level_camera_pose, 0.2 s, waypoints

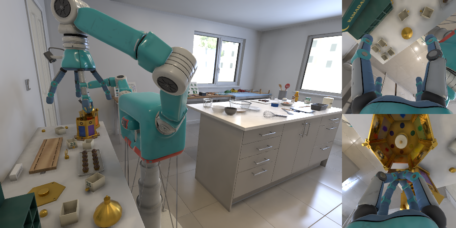R -666 384 1367, 9 100 2, -67 4 74, 1, tips 0 -7 122, 8 0 122, 0 7 122, -7 0 122. L -246 93 471, 0 100 0, -55 0 83, 126, tips 0 73 123, 73 0 123, 0 -73 123, -73 0 123. Base. Camera 577, 1 27 96, 100 -4 0
R333596592509600502433504574001t500500500i500500500m500500500r500500500 L438523368500600500445500583126t500500500i500500500m500500500r500500500 B500500500

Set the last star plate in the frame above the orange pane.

R334597592505600502433502574000t500518488i472499477m500473478r527499478 L439523368
